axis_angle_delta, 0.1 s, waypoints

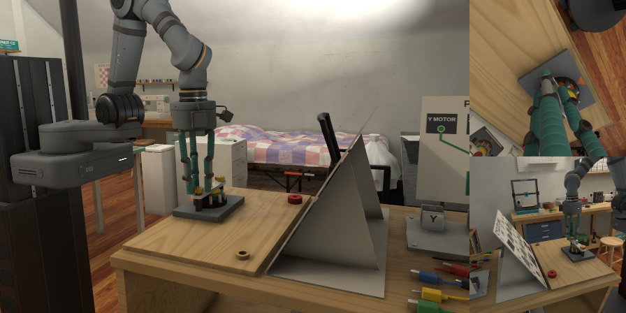R 478 -7 92, 1 0 -100, -98 -17 -1, 33. Base. Camera 891 -716 330, -40 90 -20, 92 40 -2

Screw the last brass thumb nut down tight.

position: 0.1 -0.1 0.1; rotation: 0.01 0.00 1.00 15.6; gripper: 3.4
base: 0.1 0.0 0.0
